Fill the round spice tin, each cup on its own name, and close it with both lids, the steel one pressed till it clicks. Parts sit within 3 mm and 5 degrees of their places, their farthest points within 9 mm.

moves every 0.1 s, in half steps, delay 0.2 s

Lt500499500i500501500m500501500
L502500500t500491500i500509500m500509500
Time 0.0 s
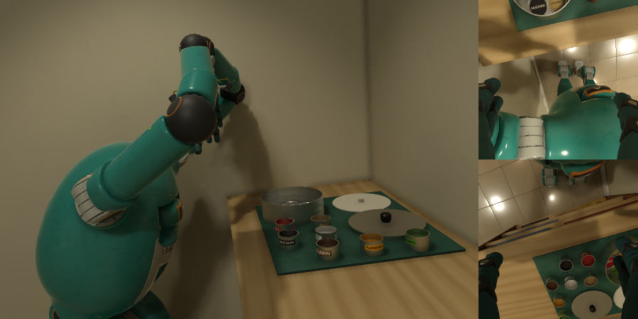C512 R474539502501600501518499598126t500425646i512574647m488574647e475518437 L475536557500600500482500402126t500575645i512426647m488426647e492515619

L504502500t500488500i500512500m500512500e495498506
L504502500t500489500i500511500m500511500e493496505
Lt500491500i500511500m500511500e496498504
Lt500493500i500511500m500511500
Lt500494500i500511500m500511500
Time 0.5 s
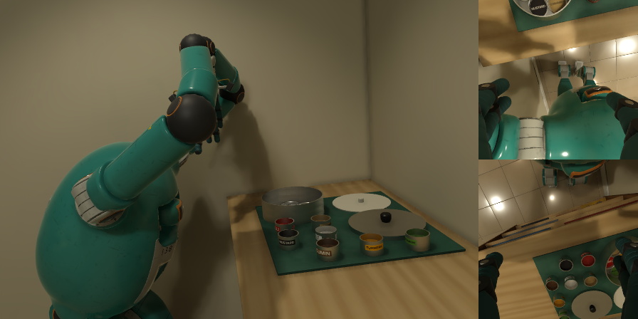C512 R474539502501600501518499598126t500425646i512574647m488574647e475518437 L475537557500600500482500402109t500564646i512437647m488437647e492515619

Lt500494500i500511500m500511500
Lt500494500i500511500m500511500
Lt500493500i500511500m500511500 B501497500
Lt500492500i500511500m500511500 B504492499
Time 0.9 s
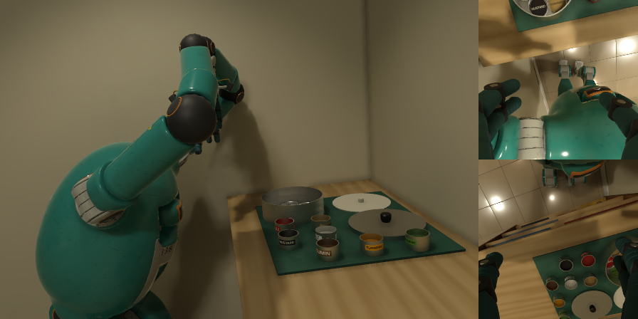C512 R474539502501600501518499598126t500425646i512574647m488574647e475518437 L475537557500600500482500402089t500556646i512450647m488450647e491515619

Lt500491500i500512500m500512500 B507486498
L503500494t500491500i500512500m500512500 B509481498
Lt500491500i500512500m500512500 B511476497
Lt500491500i500513500m500513500 B513472496
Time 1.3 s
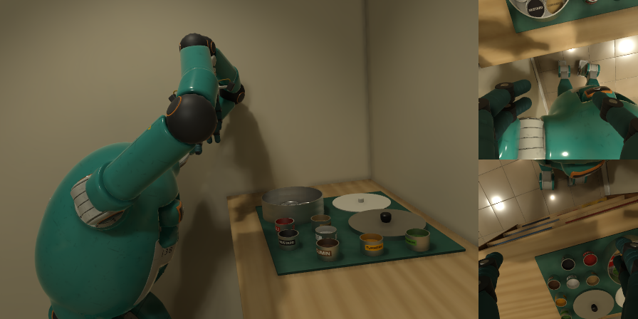C512 R475539499501600501519499598126t500425646i512574647m488574647e476518433 L476537554500600500482500402068t500548646i512462647m488462647e493515616

Lt500489500i500513500m500513500 B515469496
Lt500488500i500511500m500511500 B516467496
Lt500487500i500506500m500506500 B517466496
Lt500487499i500504499m500504499 B517465496
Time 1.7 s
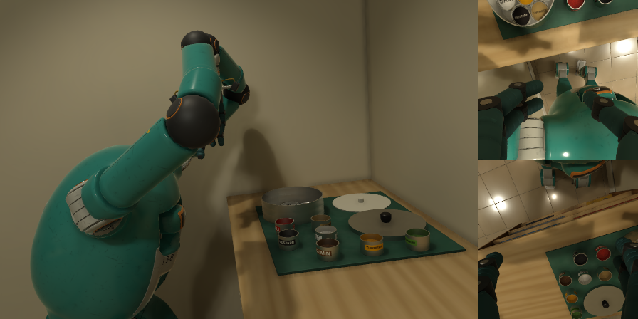C512 R478539485501600501520499598126t500425646i512574647m488574647e478518420 L480537540500600500481500402042t500537646i512477647m488477647e497515602

Lt500495499 B517465496
Lt500493498i500507498m500507498 B516466496
Lt500497500i500501500m500501500 B515468496
Lt500496500 B513471496
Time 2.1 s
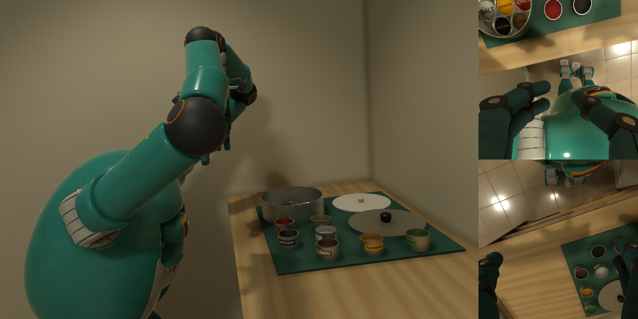C512 R482539467501600501521499598126t500425646i512574647m488574647e481518402 L485537522500600500480500402022t500523646i512483646m488483646e502515584

Lt500497501 B512475497
Lt500494498i500504499m500504499 B510479498
Lt500498500i500499500m500499500 B508484498
B505490499
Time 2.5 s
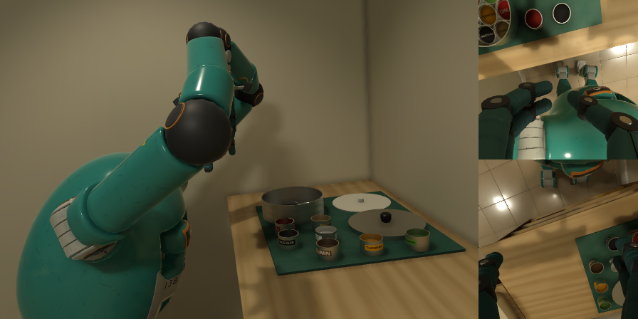C512 R485539452501600501522499598126t500425646i512574647m488574647e484518387 L488537507500600501479501402016t500519645i512485646m488485646e507515569

B502495499
hold
hold
hold
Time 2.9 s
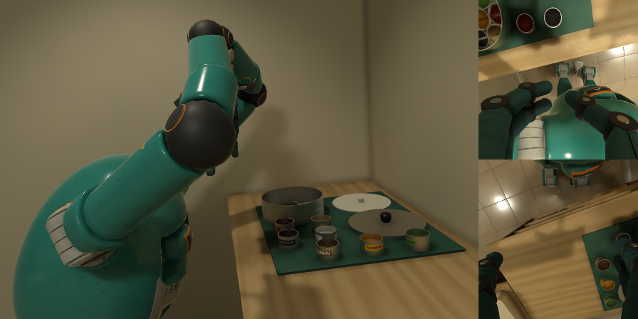C512 R486539446501600501522499597126t500425646i512574647m488574647e484518381 L490537501500600501478501402014t500517645i512485646m488485646e508515563

hold
hold
hold
hold
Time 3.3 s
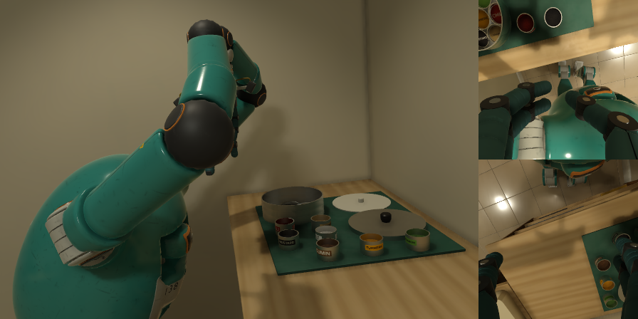C512 R486539446501600501523499597126t500425646i512574647m488574647e484518381 L489537502500600500478500402015t500517645i512484646m488484646e508515563

E512500
E538499
E569497
E591496
E594496
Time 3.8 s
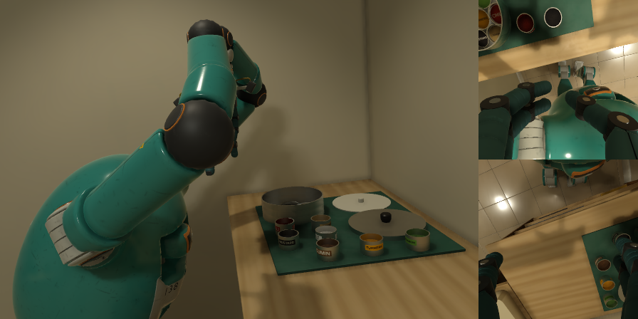C512 R486539446501600501522499597126t500425646i512574647m488574647e484518381 L489537501500600500478500402015t500517645i512484646m488484646e508515563

E576497
hold
hold
hold
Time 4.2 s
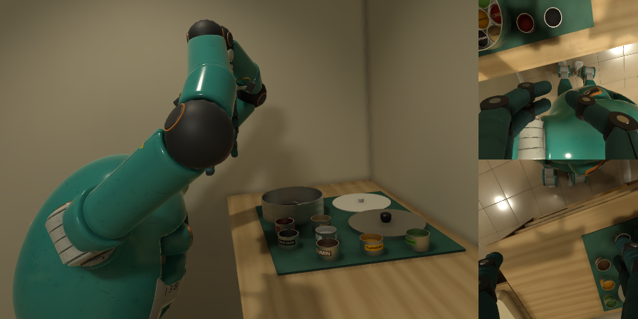C512 R486539446501600501522499597126t500425646i512574647m488574647e484518381 L489537502500600500478500402015t500517645i512484646m488484646e508515563

hold
hold
hold
hold
L515508514e492506521
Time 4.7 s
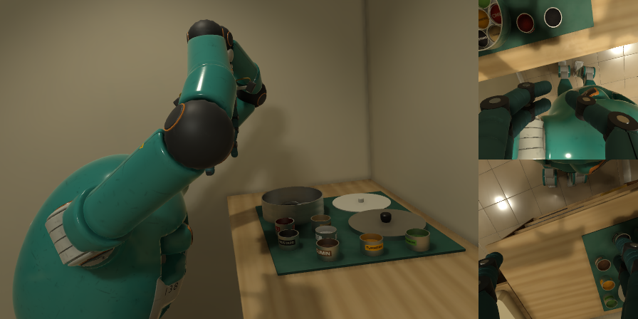C512 R486539446501600501522499597126t500425646i512574647m488574647e484518381 L489537501500600500478500402015t500517645i512484646m488484646e508515563

L534516528500498500500e484514542
L554524545500496500500e474524561
L568532558500494500500e467530569
L573536564500494500500e462532568
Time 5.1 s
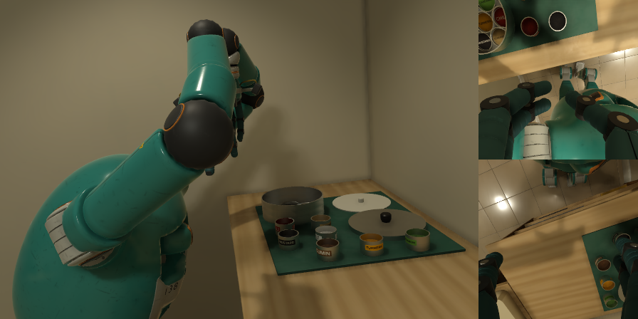C512 R486539446501600501522499597126t500425646i512574647m488574647e484518381 L494539506500600500479500402015t500517645i512484646m488484646e506517568

L575536565499494497500e463532560
L578536564499492497500e467534553
L578536564501492498500e475532541
L578536564501494498500e479530534
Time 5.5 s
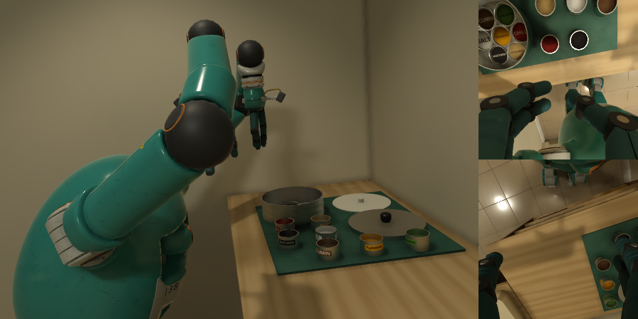C512 R486539446501600501522499597126t500425646i512574647m488574647e484518381 L511547520500600500484500401015t500517645i512484646m488484646e499524582

L578536564501494498500e480526528
L578536564501494498500
L575536565501494498500
L574534562501494498500
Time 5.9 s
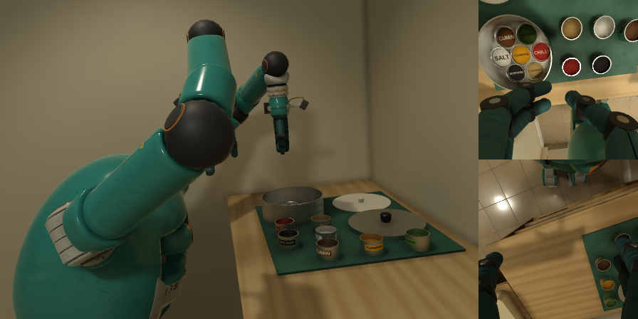C512 R486539446501600501522499597126t500425646i512574647m488574647e484518381 L528555535499600500489500401015t500517645i512484646m488484646e494530590

L572532559501494498500
L556526546
L537518532501498498500
L518508516
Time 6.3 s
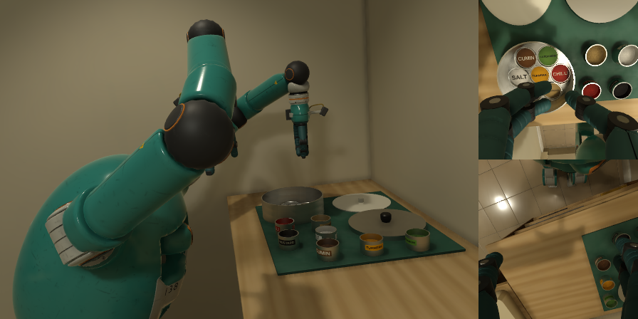C512 R486539446501600501522499597126t500425646i512574647m488574647e484518381 L543563548499600500494500400015t500517645i512484646m488484646e492534593

hold
L501500498
hold
hold
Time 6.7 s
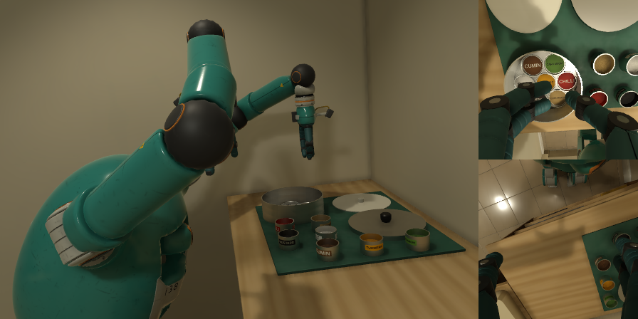C512 R486539446501600501522499597126t500425646i512574647m488574647e484518381 L547565551500600500494500400015t500517645i512484646m488484646e493535593

hold
L500508481500496500500
L501520461500492500500
L501532437503488502500
L501540418506484501500
